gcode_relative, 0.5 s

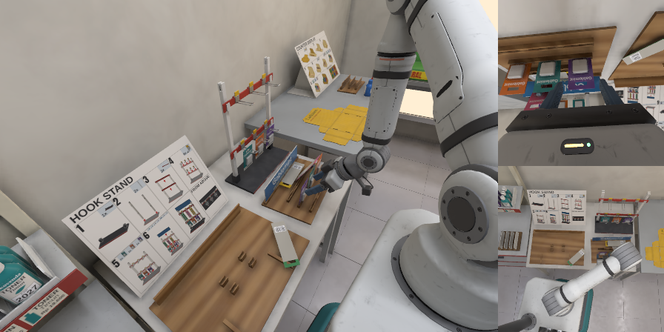R 415 -219 835, 64 13 -75, -20 98 0, 70. Base. Camera 155 319 1415, 56 -53 -64, -73 -68 -8

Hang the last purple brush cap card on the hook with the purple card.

G91 G1 X23.2 Y4.1 Z-17.4
